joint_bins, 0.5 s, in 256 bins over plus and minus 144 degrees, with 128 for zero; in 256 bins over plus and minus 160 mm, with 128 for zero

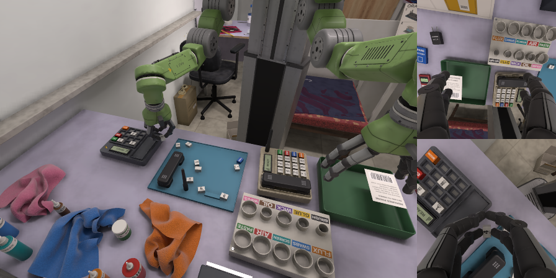R joints -11 -13 57 51 121 131 -14, 457 -178 73, -12 -23 -97, -91 42 1, 0, tips 18 -7 146, 18 5 146, -18 15 146, -18 -14 146. L joints 37 -25 84 54 118 151 -164, 393 430 217, 0 0 -100, 42 -91 0, 126, tips 18 74 147, 18 -74 147, -18 -74 147, -18 74 147. Torso joints 779. Base. Camera 805 339 579, -57 -47 -68, -61 79 -3

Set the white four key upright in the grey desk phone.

138 131 126 126 137 110 96 1 128 128 128 128 128 128 128 128 128 128 128 128 128 128 128 128 128 128 128 255 128 128 128 128 128 128 128 128 128 128 128 128 128 128 128 128
